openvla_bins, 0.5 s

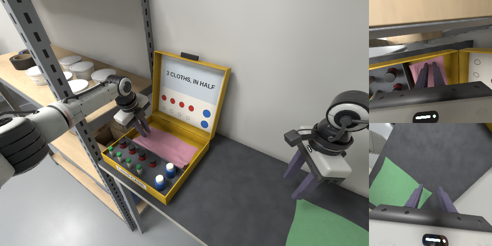R 303 173 498, 0 75 66, 6 -65 75, 50. L -164 39 751, 15 59 79, 54 -72 44, 15. Base. Head 3 41. Camera 550, 0 -75 -66

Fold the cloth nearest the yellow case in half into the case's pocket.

128 128 128 128 128 128 99 128 109 103 127 127 128 30 128 128 128 128 128
